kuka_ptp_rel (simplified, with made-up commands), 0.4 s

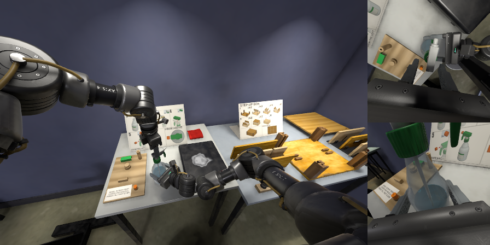R joints 59 22 -115 101 36 -40 -120, 554 27 899, 73 60 -32, 64 -77 0, 75. L joints 119 -5 -130 85 -49 32 -67, 551 26 1054, 0 0 -100, -93 -37 0, 46. Torso joints 793. Base. Camera 136 -20 1505, 79 -18 -58, -23 -97 0

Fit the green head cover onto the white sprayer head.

R: PTP_REL {A1 0.01, A2 0.00, A3 0.01, A4 -0.05, A5 -0.06, A6 0.03, A7 0.08}
R: GRIP(69.0)
L: PTP_REL {A1 -1.83, A2 5.81, A3 0.89, A4 -3.44, A5 -5.94, A6 -0.18, A7 -14.82}
